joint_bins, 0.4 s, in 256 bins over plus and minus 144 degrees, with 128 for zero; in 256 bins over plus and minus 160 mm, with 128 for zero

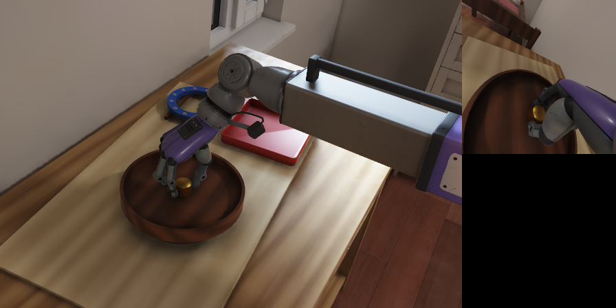R joints 23 86 211 35 -72 -71, 756 -184 850, -1 0 -100, 75 66 -1, 31, tips 15 24 121, 24 70 122, 6 70 122, -8 29 66, -17 31 56. Torso joints 601. Base. Camera 572 487 1484, 12 -77 -62, -97 -23 10

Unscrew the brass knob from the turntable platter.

123 128 84 101 145 181 96 128 127 129 128 129 129 128 129 128 127 129 136 127 129 135 128 128 128 128
